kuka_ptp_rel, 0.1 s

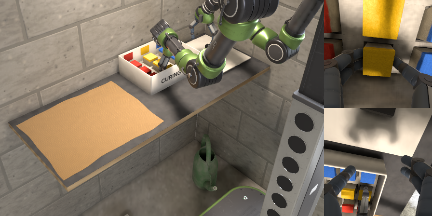R joints -1 11 105 10 -77 165, 579 -194 142, -1 0 -100, -96 -29 1, 83, tips 0 -51 146, 12 49 147, -12 50 147. L joints -17 22 73 37 -79 104, 594 -4 48, 7 0 -100, 0 -100 0, 47, tips 0 32 145, 12 -32 146, -12 -32 146. Torso joints 694. Base. Camera -476 1037 1025, 57 -53 -63, -67 -74 1

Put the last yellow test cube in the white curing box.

R: GRIP(83.7)
L: PTP_REL {A1 -0.02, A2 -0.01, A3 0.61, A4 -0.12, A5 -0.36, A6 0.61}
L: GRIP(51.5)
L: SET_thumb({thumb_x 0.0, thumb_y 1.6, thumb_z 0.1})
L: SET_index({index_x 0.0, index_y -1.6, index_z 0.0})
L: SET_middle({middle_x 0.0, middle_y -1.6, middle_z 0.0})
